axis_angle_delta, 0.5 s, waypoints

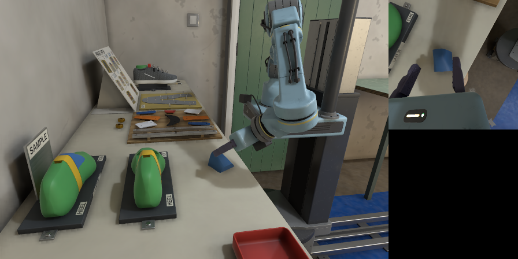R 409 451 882, 46 -61 -65, -80 -60 0, 69. Camera 622 1050 1162, -16 -92 -36, -99 16 1

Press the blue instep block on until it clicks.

position: 1.4 -0.6 -4.0; rotation: -0.57 0.65 0.50 0.1
